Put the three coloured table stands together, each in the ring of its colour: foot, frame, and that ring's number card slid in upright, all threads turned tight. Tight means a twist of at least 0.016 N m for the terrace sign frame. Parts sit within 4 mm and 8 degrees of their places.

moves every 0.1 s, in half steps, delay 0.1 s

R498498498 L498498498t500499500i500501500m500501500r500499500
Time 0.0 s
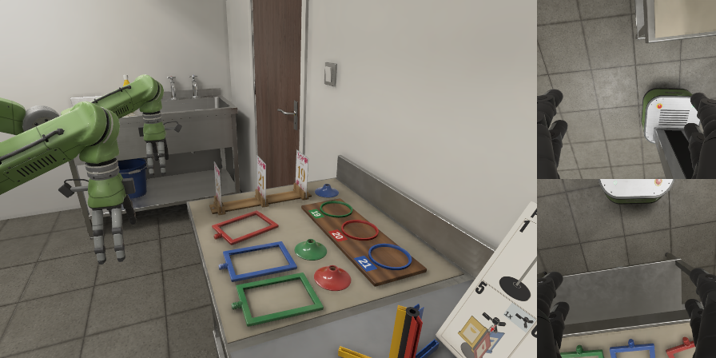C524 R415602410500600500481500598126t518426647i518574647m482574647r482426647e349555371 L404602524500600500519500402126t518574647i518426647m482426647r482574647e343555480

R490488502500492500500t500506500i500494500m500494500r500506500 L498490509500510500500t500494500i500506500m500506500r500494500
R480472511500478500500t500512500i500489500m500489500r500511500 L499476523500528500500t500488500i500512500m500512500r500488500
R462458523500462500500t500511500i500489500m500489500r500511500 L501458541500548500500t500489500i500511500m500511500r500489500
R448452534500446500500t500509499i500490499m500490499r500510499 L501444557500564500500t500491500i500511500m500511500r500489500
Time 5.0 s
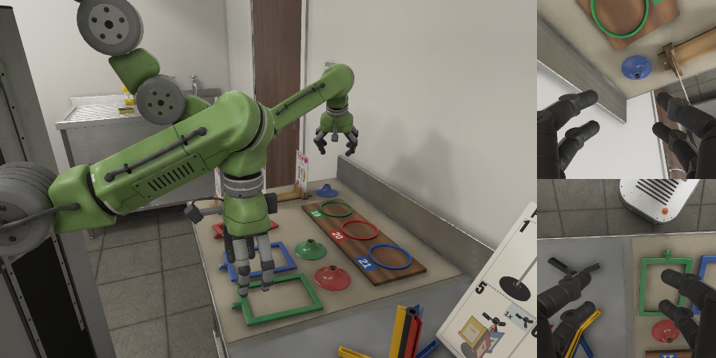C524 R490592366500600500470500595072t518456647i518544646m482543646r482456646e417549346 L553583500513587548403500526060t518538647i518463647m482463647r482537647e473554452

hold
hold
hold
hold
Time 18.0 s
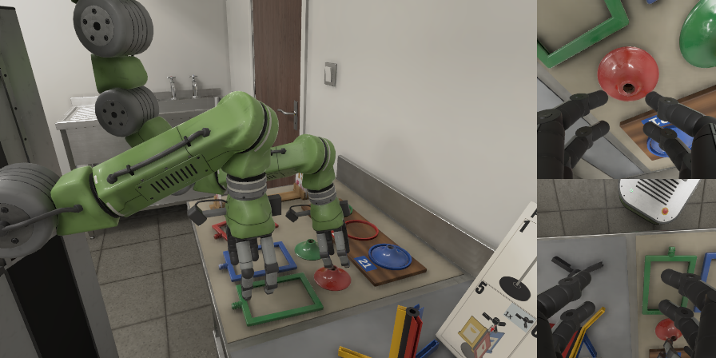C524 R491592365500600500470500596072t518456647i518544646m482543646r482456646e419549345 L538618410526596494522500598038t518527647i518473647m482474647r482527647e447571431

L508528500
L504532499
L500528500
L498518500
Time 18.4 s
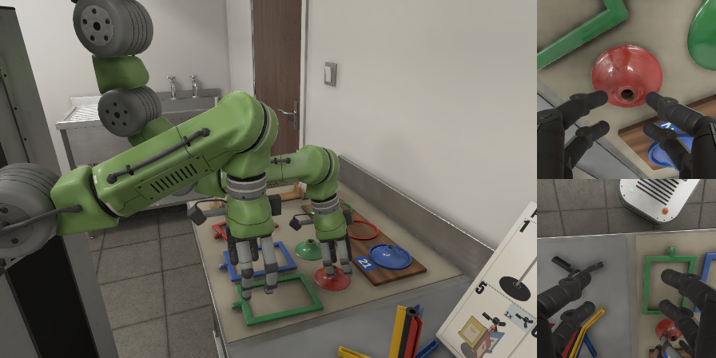C524 R491592365500600500470500596072t518456647i518544646m482543646r482456646e419549345 L540624410526596494522500598038t518527647i518473647m482474647r482527647e449571431

L498508500
hold
hold
Lt500497500i500503500m500503500r500497500
Lt500491500i500508500m500509500r500492500
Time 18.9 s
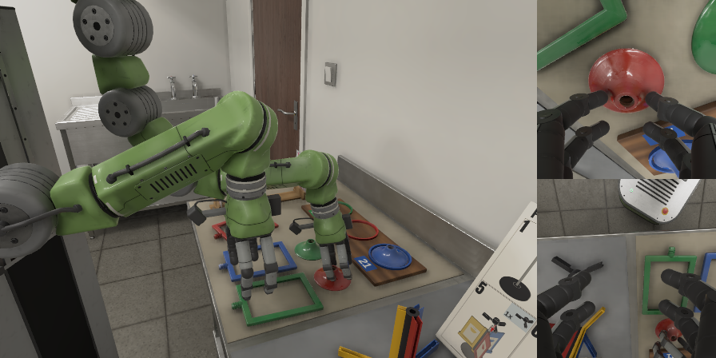C524 R491592365500600500470500596072t518456647i518544646m482543646r482456646e419549345 L540627411526596494522500598038t518527647i518473647m482474647r482527647e448572431

Lt500488500i500512500m500512500r500488500
Lt500489500i500512500m500511500r500488500
Lt500500499i500499500m500506500r500495500
Lt500496498i500504498m500501499
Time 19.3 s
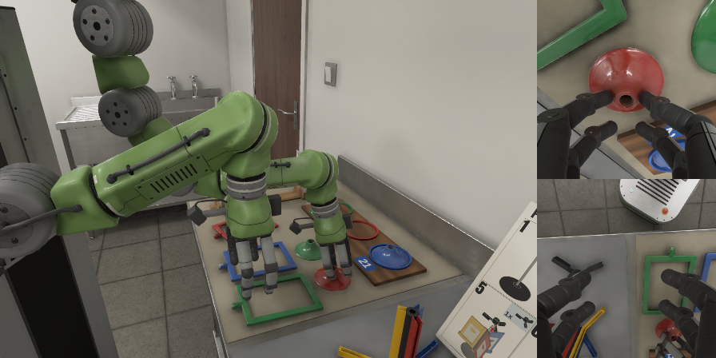C524 R491592365500600500470500596072t518456647i518544646m482543646r482456646e419549345 L540627411526596494522500598025t518519648i518478648m482484647r482516647e448572431

Lt500489496i500513495m500508496r500493496
Li500515495m500509496r500491496
Lt500491497i500513496m500505498r500494498
L498498498r500499500
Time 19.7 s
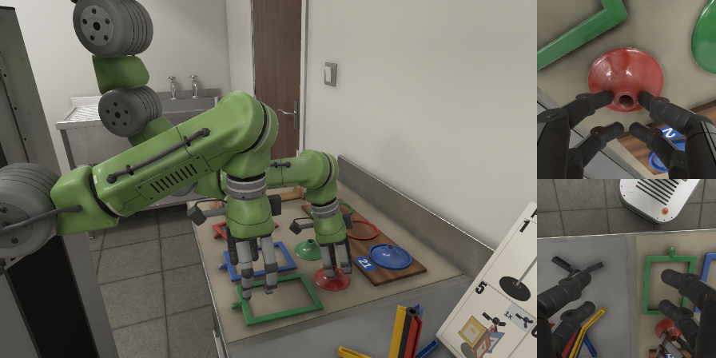C524 R491592365500600500470500596072t518456647i518544646m482543646r482456646e419549345 L540627411526596494522500598025t518519647i518478647m482490645r482511645e448572431

L498496498
L498490500i500513496m500501500r500499500
L498480500t500490497i500515496m500502500r500498499
L498464500t500489497i500516495m500504499r500497499
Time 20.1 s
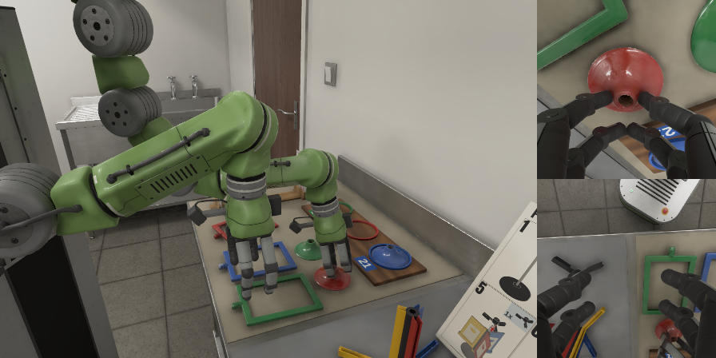C524 R491592365500600500470500596072t518456647i518544646m482543646r482456646e419549345 L540625410526596494522500598024t518518647i518478647m482493644r482508644e448572431

L501450504t500488496i500517494m500505498r500496498
L514454528500494500500t500487495i500519493m500505497r500494497
L528464553500488500500i500520493m500506497r500493497
L538480569500484502500t500486495i500521493m500507497r500492497
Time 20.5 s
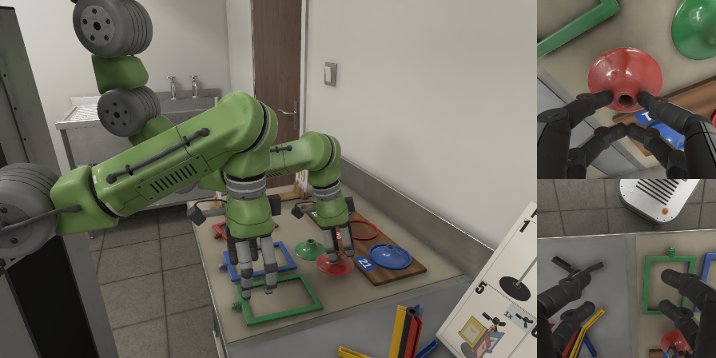C524 R491592365500600500470500596072t518456647i518544646m482543646r482456646e419549345 L542617414527596495519500598024t518518647i518479647m482495643r482507643e450570431

L543492574500484500500t500485494i500523491m500508496r500491496
L542498577500484500500t500484494i500524491m500509496r500491496
L542498577502482500500t500483493i500525490m500511495r500490495
L540498577502482500500t500482492i500526489m500512494r500488494
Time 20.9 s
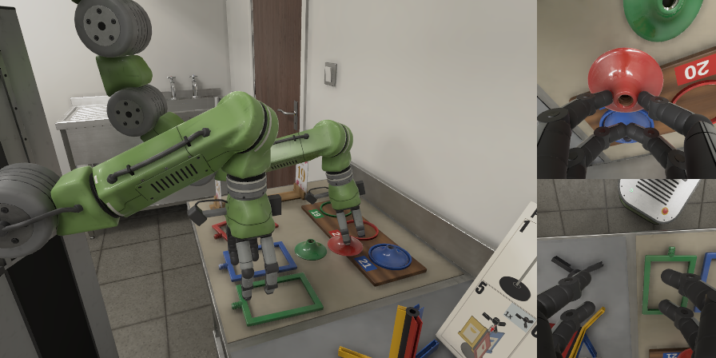C524 R491592365500600500470500596072t518456647i518544646m482543646r482456646e419549345 L552615431526597498507501600023t518518647i518479647m482495643r482506643e458567434

L540498577500482500500t500481492i500527488m500513493r500487493
L542496577502484498500i500529488r500486493
L542498577502484498500
L541500575502482500500
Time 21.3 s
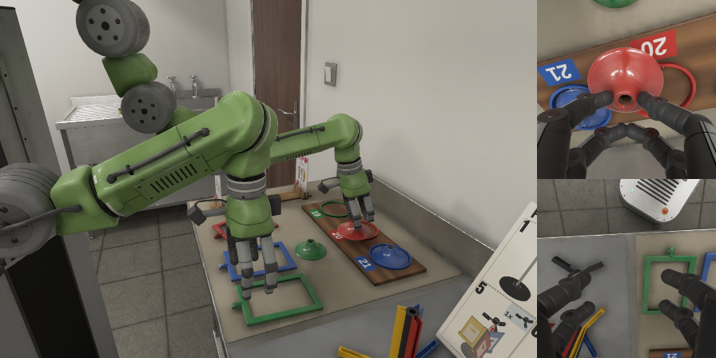C524 R491592365500600500470500596072t518456647i518544646m482543646r482456646e419549345 L561615447526596501494500600023t518517647i518479647m482495643r482506643e467563439

L538506569502484500500
L525520546500490498500
L509530521
L498522502
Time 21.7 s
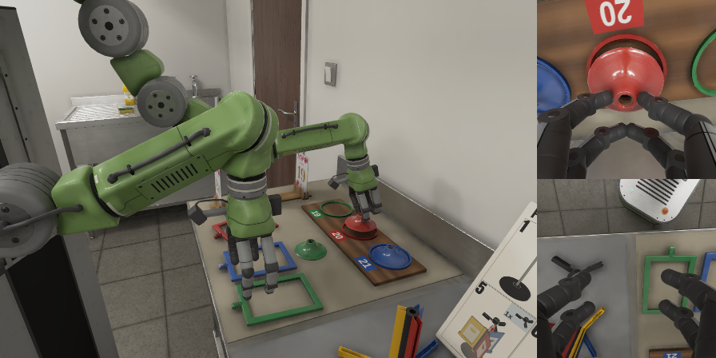C524 R491592365500600500470500596072t518456647i518544646m482543646r482456646e419549345 L569619460526597503485501599023t518517647i518479647m482495643r482506643e476557445

hold
L497498497
hold
L498498498
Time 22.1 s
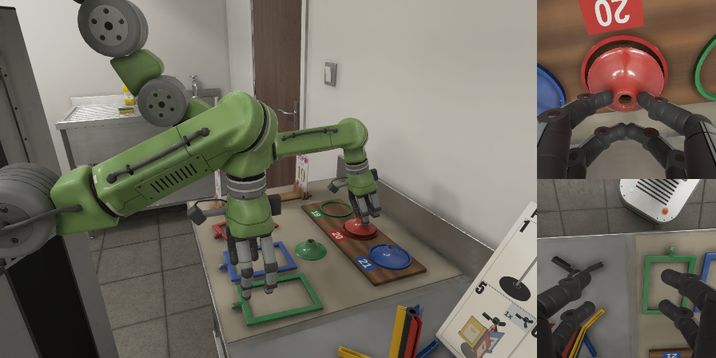C524 R491592365500600500470500596072t518456647i518544646m482543646r482456646e419549345 L569621460526596504485500599023t518517647i518479647m482495643r482506643e476557445

L497502497
L495504495
L495508495
L497508497
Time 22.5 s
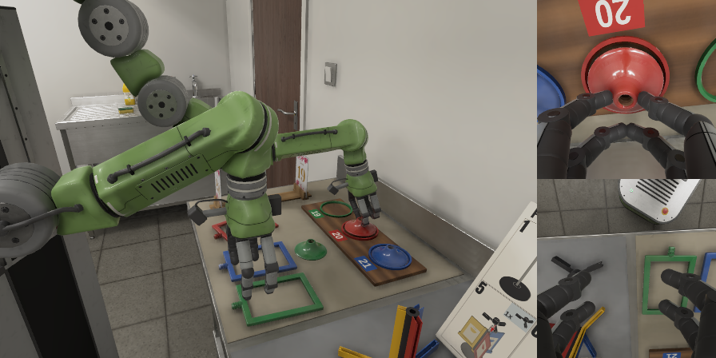C524 R491592365500600500470500596072t518456647i518544646m482543646r482456646e419549345 L568622460526596504485500599023t518517647i518479647m482495643r482506643e475558445

L498506498
L498504498
hold
hold
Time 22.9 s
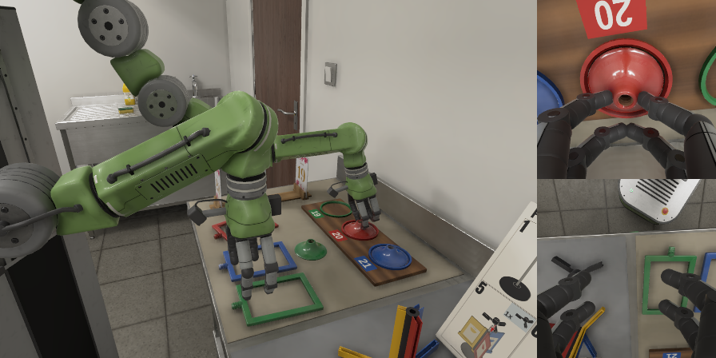C524 R491592365500600500470500596072t518456647i518544646m482543646r482456646e419549345 L568624460526596504485500599023t518517647i518479647m482495643r482506643e475558445

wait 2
Lt500485494i500522492m500510495r500490495
L498492498t500495498i500508498m500504498r500496498
L498480498t500501500i500499500m500499500r500501500
L493466497t500501500m500499500r500501500
L473456488t500501500i500499500m500498500r500502500
L449454474500504500500t500502500i500498500m500497500r500503500
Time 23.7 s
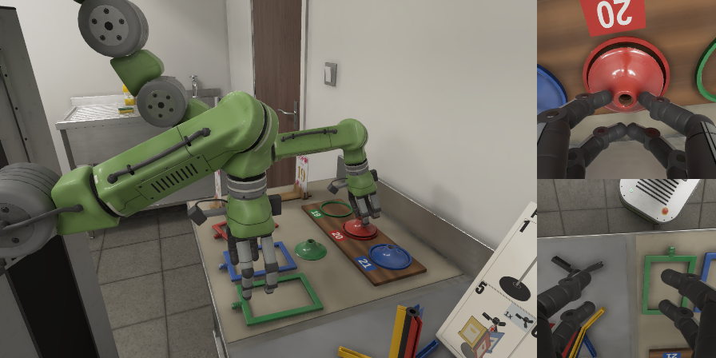C524 R491592365500600500470500596072t518456647i518544646m482543646r482456646e419549345 L568620460526596504485500599026t518519647i518477648m482493643r482508643e475558445

L424470462500506500500t500507500i500493500m500486502r500513502
L408490455500508500500t500507500m500483503r500516503
L403502452500510502500t500505499i500496499m500485502r500514502
L403504452500510502500i500500499r500508501e414536480
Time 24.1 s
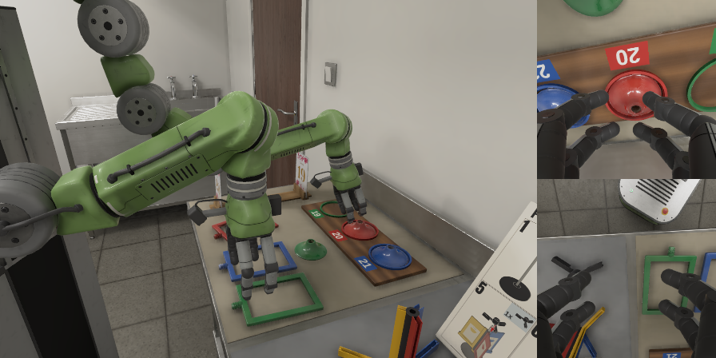C524 R491592365500600500470500596072t518456647i518544646m482543646r482456646e419549345 L554614453527596503489500599037t518525647i518472647m482482645r482518645e461565441

L403504452500508502500m500496501e412532483
L408506455498508502500i500501500r500502501e415524486
L431516466498506502500e437514492
L456526479500504500500e458510495
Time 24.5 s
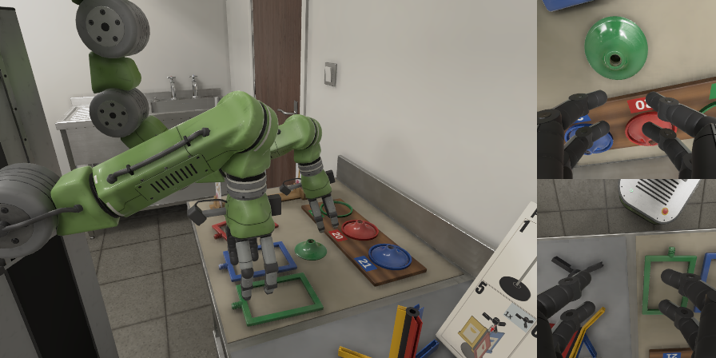C524 R491592365500600500470500596072t518456647i518544646m482543646r482456646e419549345 L534615443527596502495500600039t518527646i518472647m482474646r482526646e442572437

L479520490e481506498
Le496502499
hold
hold
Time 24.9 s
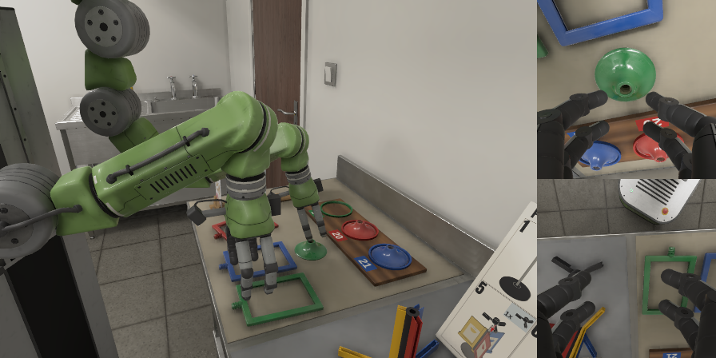C524 R491592365500600500470500596072t518456647i518544646m482543646r482456646e419549345 L528618440527596501497499600039t518527646i518473647m482473647r482527647e435573437

L506508499
L512518497498500500500
L509528496
L505534497
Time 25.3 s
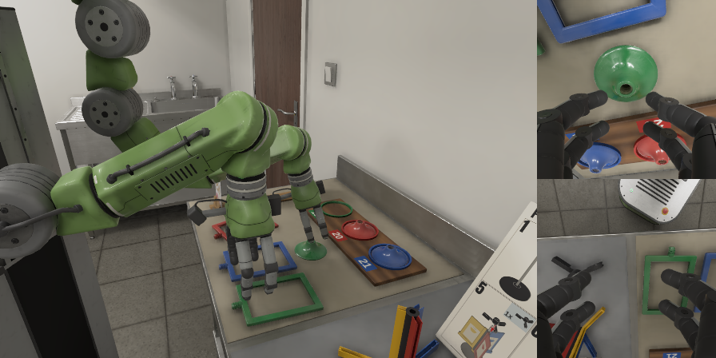C524 R491592365500600500470500596072t518456647i518544646m482543646r482456646e419549345 L530621440527596501497500600039t518527646i518473647m482473647r482527647e437573437

L500530498
L498518500
L498508500
hold
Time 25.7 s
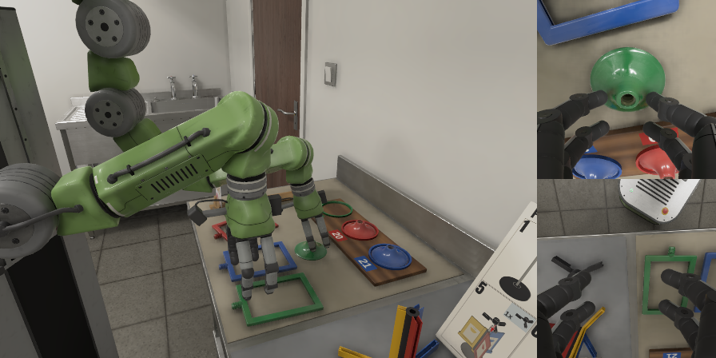C524 R491592365500600500470500596072t518456647i518544646m482543646r482456646e419549345 L531627440526596500497501600039t518527646i518473647m482473647r482527647e437574437

hold
Rt500503500i500497500m500497500r500503500 Lt500498500i500503500m500503500r500497500
Rt500509500i500491500m500491500r500509500 Lt500492500i500509500m500509500r500491500
Rt500512500i500488500m500488500r500512500 Lt500489500i500512500m500512500r500487500
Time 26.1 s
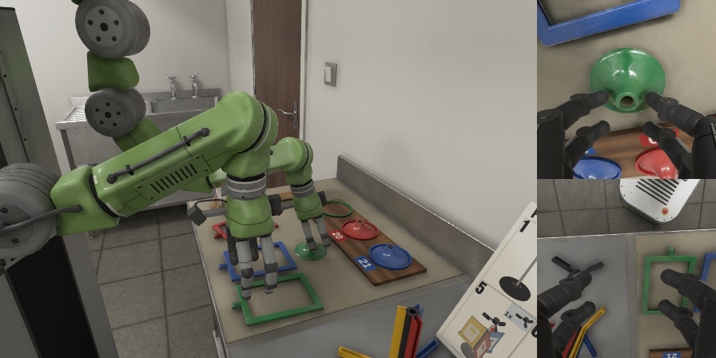C524 R491592365500600500470500596068t518458647i518542646m482542646r482458646e419549345 L531627440527596500497500600036t518526646i518474647m482475647r482525647e437574437

Rt500512500i500488500m500488500r500512500 Lt500489500i500512500m500511500r500488500
Rt500511500i500488500m500488500r500512500 Lt500498499i500506498m500504498r500496498
Rt500504499i500494499m500494499r500506499 Lt500496497i500509496m500503497r500497497
Rt500501500i500499500m500499500r500501500
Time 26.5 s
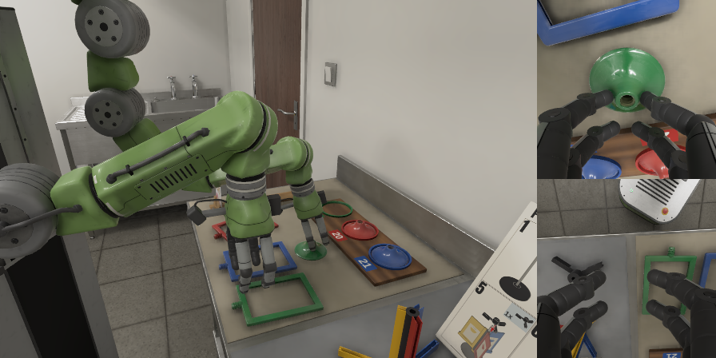C524 R491592365500600500470500596039t518473647i518528646m482528646r482472646e419549345 L531627440527596500497501600027t518521647i518479648m482486646r482514646e437574437

Rt500501500i500500501m500500501r500500501 Lt500489497i500512496m500506498r500494498
Rt500508498i500491498m500491498r500509498 Li500512497
Rt500502500i500499500m500498500r500501500
Rt500503500i500495499m500495499r500505499
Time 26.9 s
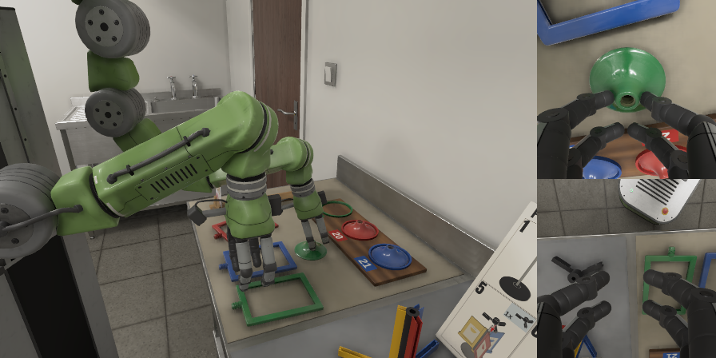C524 R491592365500600500470500596030t518477645i518523645m482523646r482477645e419549345 L531627440527596500497501600025t518520647i518479647m482491643r482509644e437574437

Rt500498501i500502501m500502501r500498501
hold
L498498498
L498496498
L498490498
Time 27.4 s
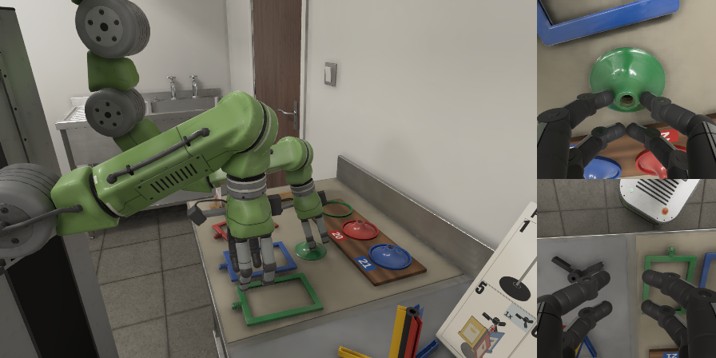C524 R491592365500600500470500596032t518476646i518524646m482524646r482476646e419549345 L531627440527596500497501600025t518520647i518479647m482492643r482508643e437574437

L498482498
L500464500i500514496m500501500r500499500
L501448506t500490497i500516495m500502500r500497500
L513452530500494500500i500517494m500504499r500496499
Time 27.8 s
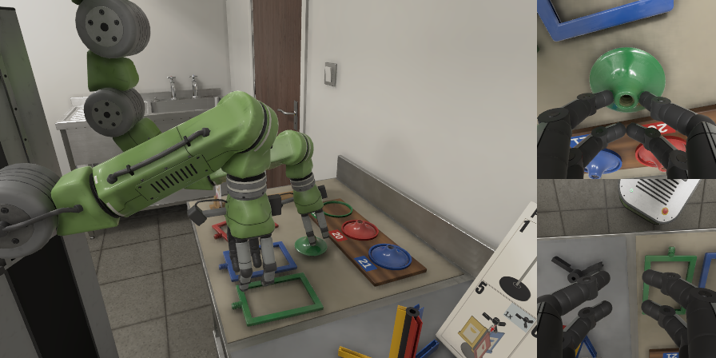C524 R491592365500600500470500596032t518476646i518524646m482524646r482476646e419549345 L531621440527596500497500600025t518520647i518479647m482492643r482508643e437573437

L527466557500488502500t500488496i500518494m500505499r500495498
L535482576500486502500t500487495i500519493m500506497r500495497
R500502502 L539492582500484500500t500486495i500520493m500506497r500494497
R502516508 L539498583502484500500t500485495i500521492m500507497r500493497
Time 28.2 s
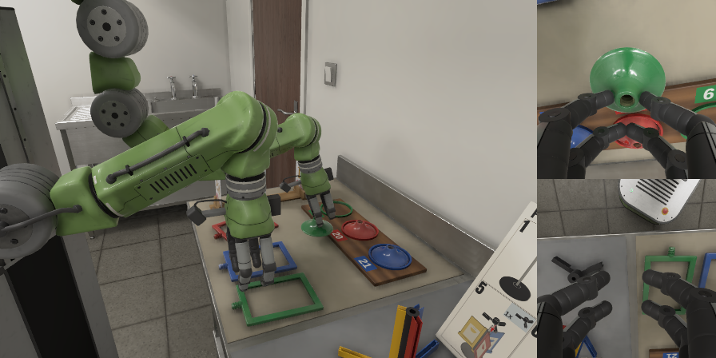C524 R491592365500600500470500596032t518476646i518524646m482524646r482476646e419549345 L537615453526597502489501599024t518520647i518480647m482494643r482506643e445571439

R503532514 L539498582502484500500t500484494i500522491m500508496r500492496
R507552521500502500500 L538498580502484500500i500524491m500509496r500490496
R510566528 L539496582502482498500t500483493i500525490m500510495r500489495
R513576532 L539498582502482498500t500482493i500526489m500511494r500488494
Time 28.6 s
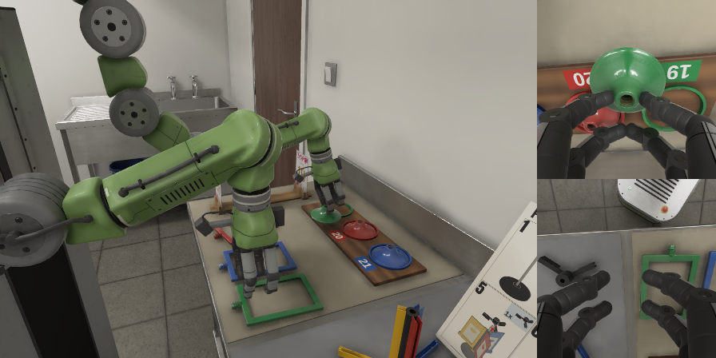C524 R492601369499600500471500596032t518476646i518524646m482524646r482476646e420553346 L546615471525597506477500597023t518519647i518480647m482494643r482506643e455567445

R514578534500502498500 L539498582502484500500t500481492i500527488m500513494r500487493
R513576532 L536500580502484500500i500528488m500514494
R511572530502502498500 L533504575500484498500
R510558525 L521520549500490498500
